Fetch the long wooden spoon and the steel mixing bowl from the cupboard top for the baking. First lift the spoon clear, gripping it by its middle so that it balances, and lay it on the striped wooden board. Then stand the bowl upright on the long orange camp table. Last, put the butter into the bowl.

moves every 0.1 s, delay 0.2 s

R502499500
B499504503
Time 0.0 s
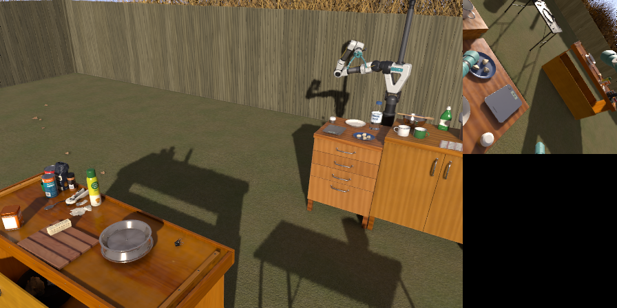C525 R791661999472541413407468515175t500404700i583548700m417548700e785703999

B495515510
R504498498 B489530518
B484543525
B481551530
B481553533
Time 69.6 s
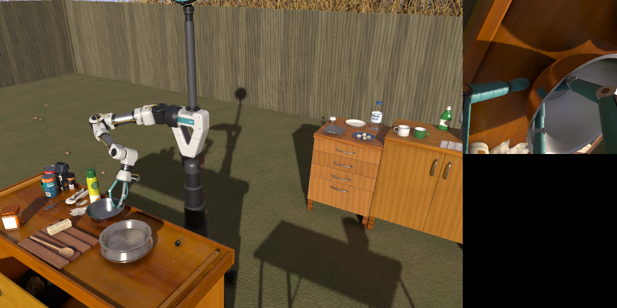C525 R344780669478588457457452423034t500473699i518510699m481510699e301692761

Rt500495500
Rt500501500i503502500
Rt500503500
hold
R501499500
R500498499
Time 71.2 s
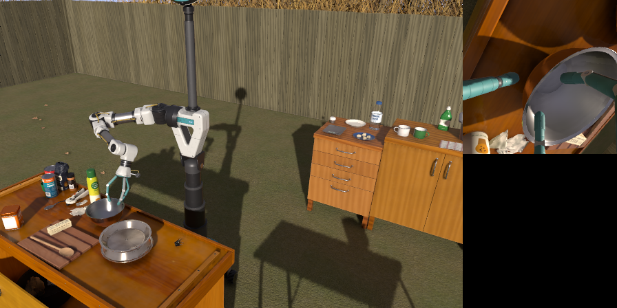C525 R344772670478588457457452424064t500461699i533519699m467519699e300690763

R485456494499510497500
R479469488498517496500
R476480484498521495500
R475487482498522495500
R474492481497522495500
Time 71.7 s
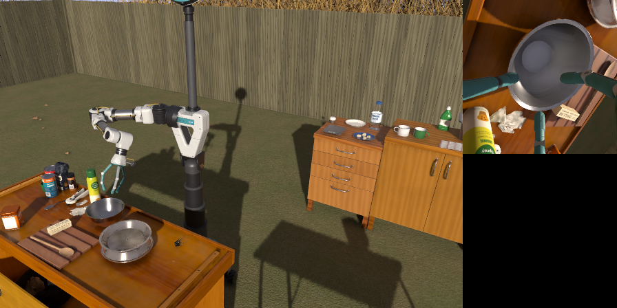C525 R338755668476588459447452430064t500461699i533519699m467519699e300682766

R474495481497522495500
R473496480497523495500
R473496480497523495500
R473497480497523496500
R473497480497522496500
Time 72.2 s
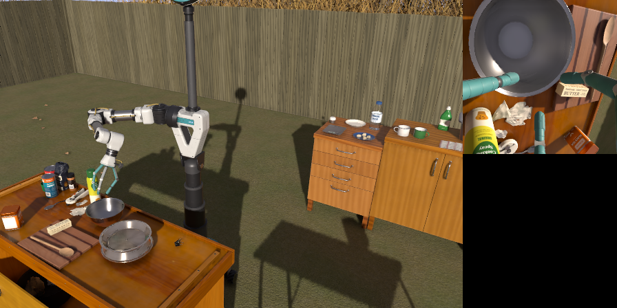C525 R326752660470589464423456454064t500461699i533519699m467519699e300682761

R473496480497522496500
R472496480497522495500
R473496480497523495500
R473497480497523495500e502499484
R473497479497523495500
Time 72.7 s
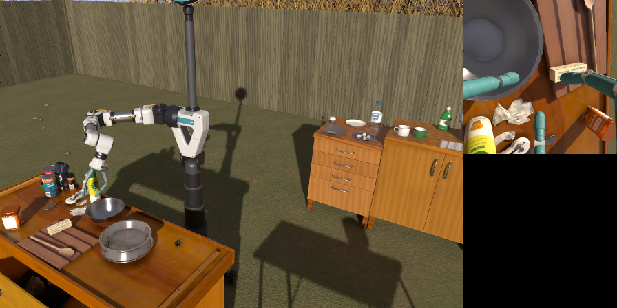C525 R313751652466590472410461483064t500461699i533519699m467519699e300683753

R472498479497522495500
R472500480497522496500
R473503481497522496500
R474506481497523496500
R475509481497523495500
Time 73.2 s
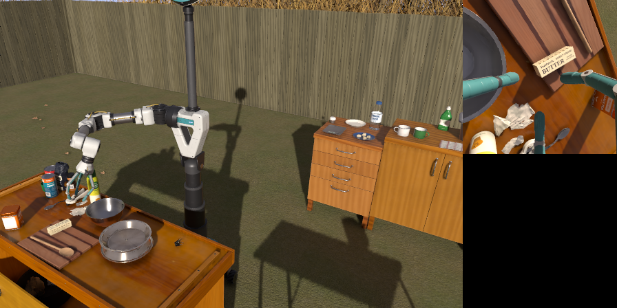C525 R301751643465592480406468515064t500461699i533519699m467519699e302683745

R475512481497522495500
R476515483497522495500
R478518484497522496500
R480520485497522496500
R483521487497520496500
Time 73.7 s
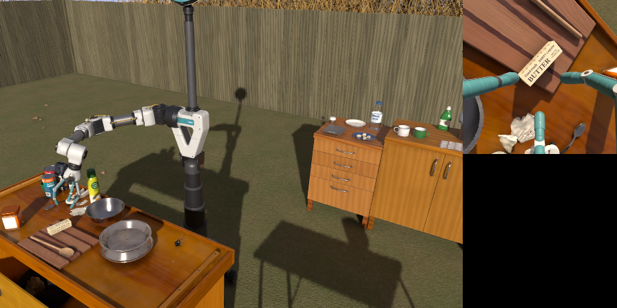C525 R290757636467594488415476546064t500461699i533519699m467519699e305685734

R487518489497517497500
R491515492498513498500
R494510496498509499500
R497504498499505499500
hold
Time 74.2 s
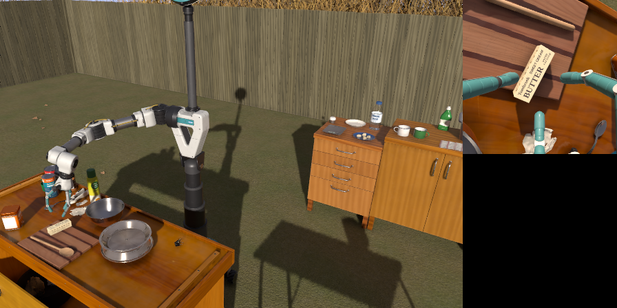C525 R283765631470595493429482568064t500461699i533519699m467519699e309689726

hold
hold
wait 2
R499508501500499501500
R496518501
R493531501500498501500
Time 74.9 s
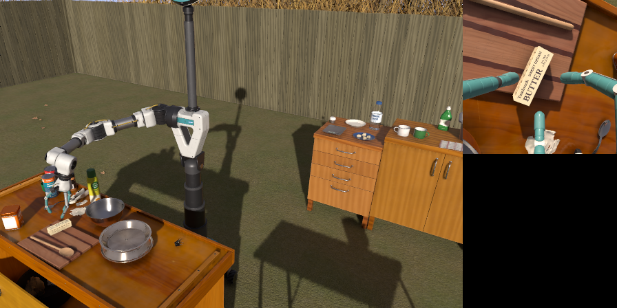C525 R282766630471595493430484570064t500461699i533519699m467519699e310690724

R492537501499498501500
R493537501
R495532501
R498526500
R500521501
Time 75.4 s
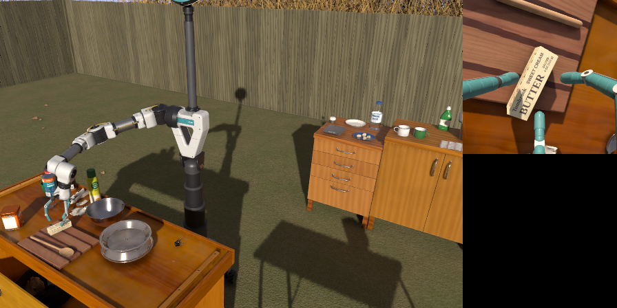C525 R279780630470595492429483568064t500461699i533519699m467519699e311695724

R502513500
R502505501
hold
hold
hold
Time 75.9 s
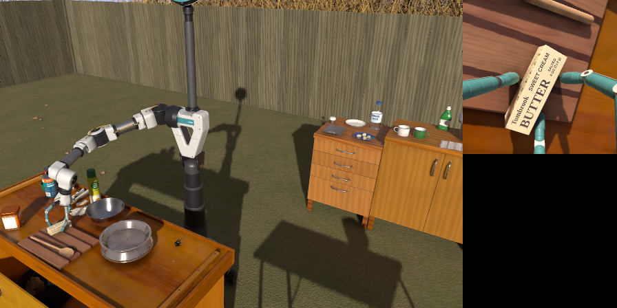C525 R278787630470595492429483568064t500461699i533519699m467519699e312699723

hold
Rt500505500i496497500m504498500
Rt500511500i491495500m509495500
Rt500512500i490494500m510495500
Rt500502500i498499500m502499500
Rt500505499i494497499m506497499
Ri497498500m503498500
Rt500504499i496498499
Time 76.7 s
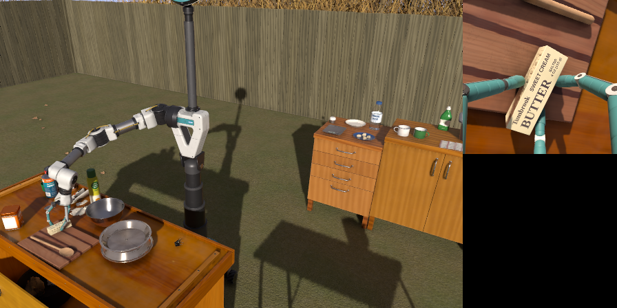C525 R278787630470595492429483568046t500470700i525515699m475515699e312699723

Rt500506499i496497499m504497499
Ri495496499
hold
hold
Rt500506499m504497499
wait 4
R501494501
R501488501
R502476500
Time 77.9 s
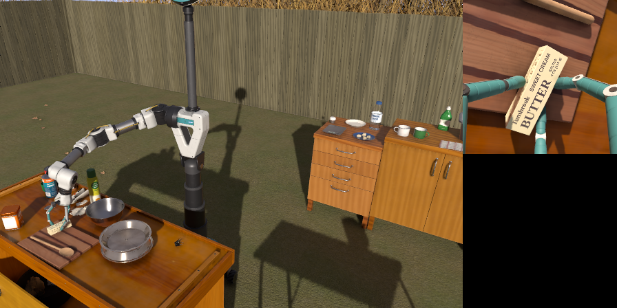C525 R278787630470595492429483568040t500471699i521514699m479514699e312699723

R502464500t500506499
R503452501
R504442502
R511439505i496496499
R522441509m503496499
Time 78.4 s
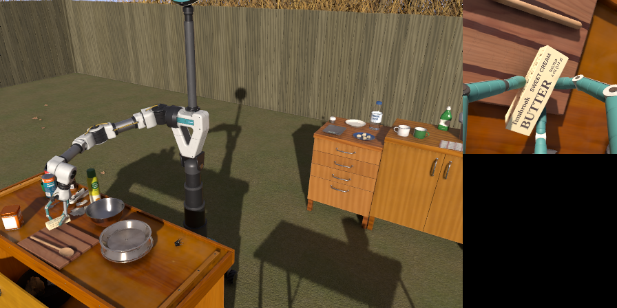C525 R278777630470595492429483568040t500472699i521514699m479514699e311694725

R535451514501500500500
R547465519
R555480523
R560490524
R562496525
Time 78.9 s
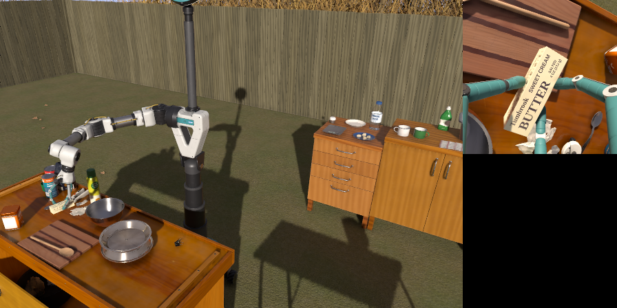C525 R288755634469595492429483568039t500472699i520514699m479514699e307686730

R563498525501500499500
R562500526
R562502526
R557507524
R550515520
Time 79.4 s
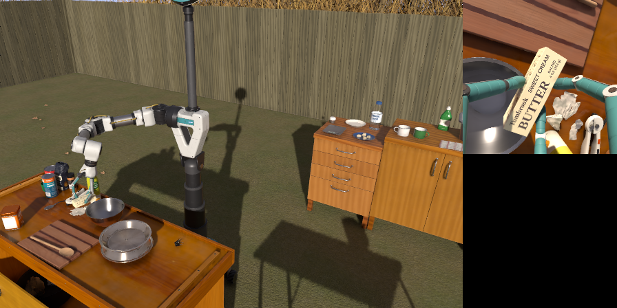C525 R313753644469595492429483568039t500472699i520514699m479513699e305686734

R537521515
R523524509
R512519504
R505511502
hold
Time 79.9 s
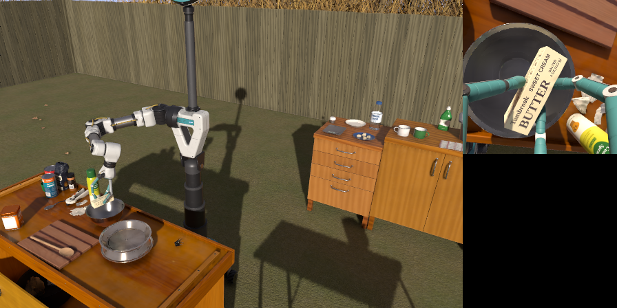C525 R331760652470595492429483568039t500472699i520514699m479513699e306690733

hold
hold
R502507500
R502517500
R503531501
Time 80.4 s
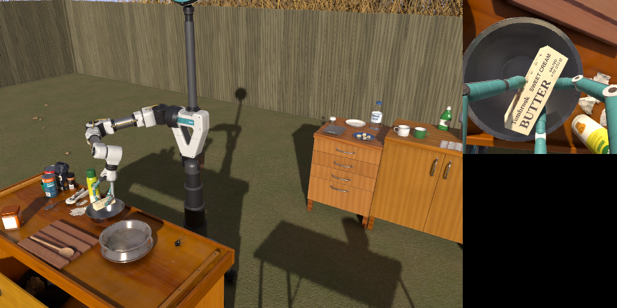C525 R332763653470595492429483568039t500472699i520514699m479513699e306691733

R502539501
R502541502e502514502
R502536501499500500500
R502528501
R502521501
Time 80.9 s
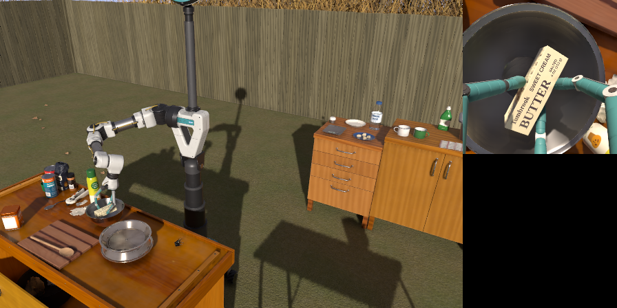C525 R333778653470595493429483568039t500472699i520513699m479513699e307696733

R501516501
R501513500
R502508500
hold
hold
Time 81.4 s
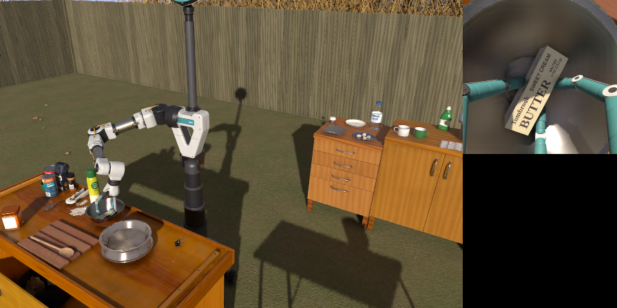C525 R333787653470595492429483568039t500472699i520513699m479513699e308700733

hold
R501499501t500505499i498497499m502498500
Rt500499500i504500500m496501501
Rt500493500i510504500m490504501
Rt500491500i512505501m489505501
Rt500492500i510505500m491504500
Rt500497500i504502500m496502500
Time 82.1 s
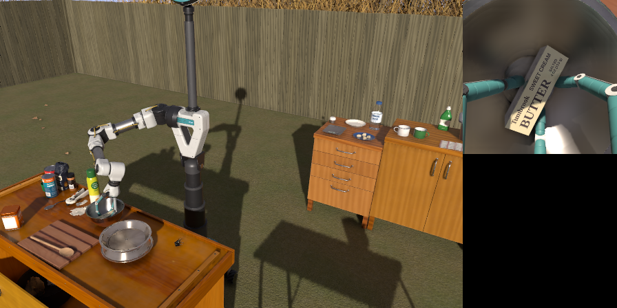C525 R333787653470595492429484568049t500468700i526515699m473516699e308700733

R502499500
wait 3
R501495501
R501489501
R501479500
R501470500
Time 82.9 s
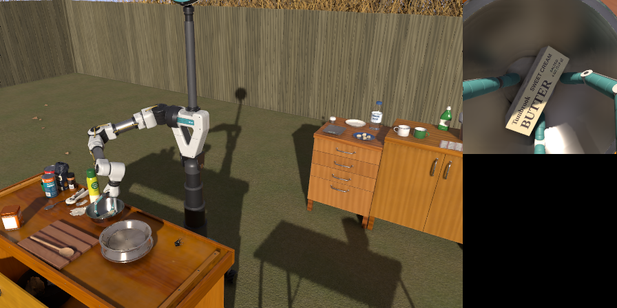C525 R333787653470595492429483568062t500463700i533519699m468519700e308700733

R501459500
R502448501
R503440503
R504437505
R505437508497499500500
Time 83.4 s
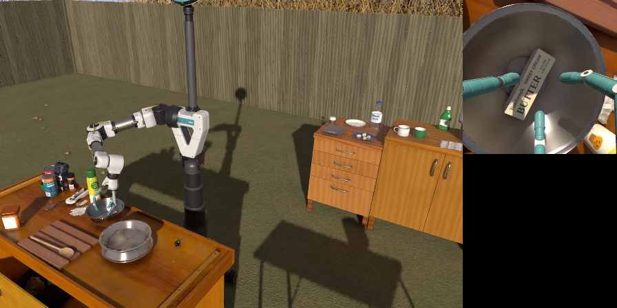C525 R333774653470595492429484568062t500463700i533519699m468519700e307695733

R505440511491497499500
R506443515486495498500
R507445518482494498500
R507449519482494498500
R508454517483495498500
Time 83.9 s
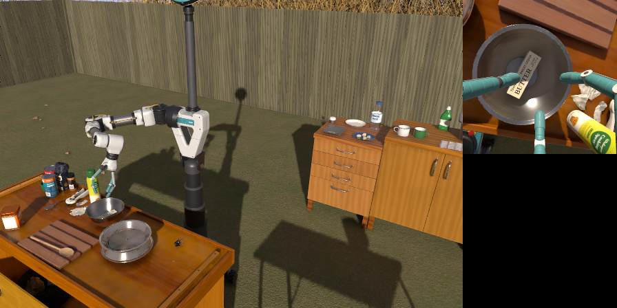C525 R334749655472594483427490567062t500463700i533519699m468519700e303685740

R507462515486495498500
R506469512488496499500
R505479508492497499500
R504488504
hold
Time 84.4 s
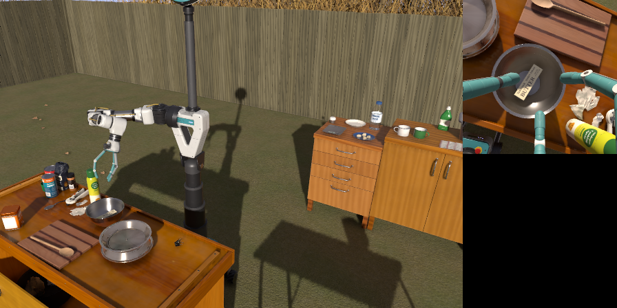C525 R337730661477588459422508562062t500463700i533519699m468519700e300680759

hold
hold
hold
hold
hold
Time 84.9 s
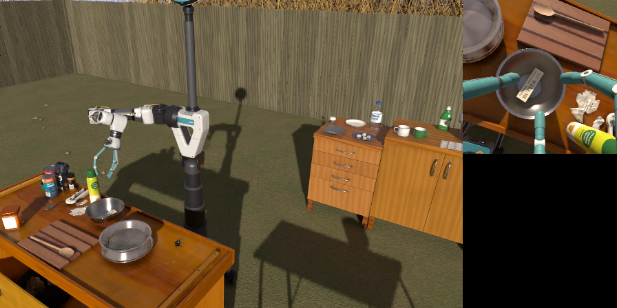C525 R337727661478587456421511560062t500463700i533519699m468519700e300680762

hold
hold
hold
hold
hold
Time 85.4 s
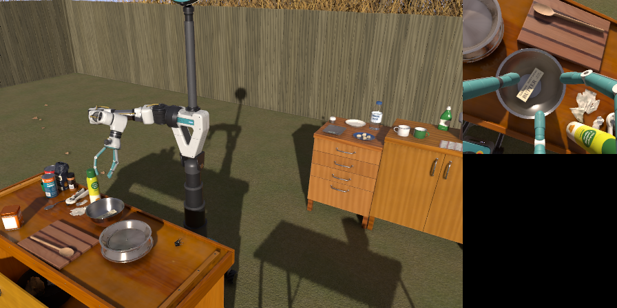C525 R337727662478587456421511560062t500463700i533519699m468519700e300680762

hold
hold
hold
hold
hold
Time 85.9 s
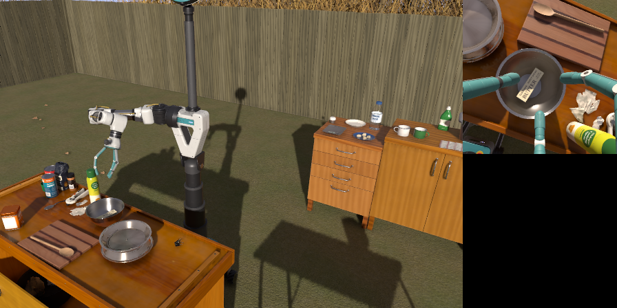C525 R337727661478587456421511560062t500463700i533519699m468519700e300680762

done
